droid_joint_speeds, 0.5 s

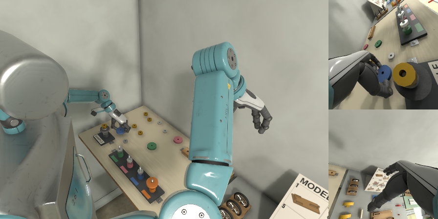R joints 102 6 -55 75 51 -108 53, 553 -30 1295, 0 0 -100, 100 0 0, 96, tips 15 -12 123, 21 106 124, 4 106 125. L joints -35 55 26 78 105 -54 -79, 258 567 818, 0 0 -100, -85 53 1, 26, tips 16 -19 107, 16 -76 107, 6 -43 70. Torso joints 372. Base. Camera 261 -416 1670, 19 79 -59, 98 -22 3

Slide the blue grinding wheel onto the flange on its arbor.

[0.00, 0.00, 0.00, -0.01, 0.00, 0.00, 0.00, 0.00, 0.000, 0.000, 0.000, 0.000, 0.000, 0.000, 0.000, 0.000, 0.000, -0.45, 0.07, 0.14, 1.02, -0.55, 0.36, 1.06, 0.88, 0.000, 0.000, 0.000, 0.000, 0.000, 0.000, 0.000, 0.000, -0.006, -0.002, 0.000, 0.000, 0.000]
